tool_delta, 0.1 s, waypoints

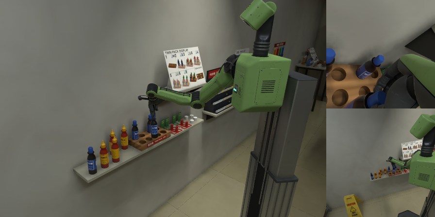R -56 615 1468, 15 99 -7, -9 9 99, 19, tips 15 29 125, 24 64 125, 6 63 126, -10 42 56. Base. Camera 844, 1 36 93, 100 -2 0

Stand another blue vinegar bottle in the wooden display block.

R513501499495506490486t501516496i499493498m500491496r500500500
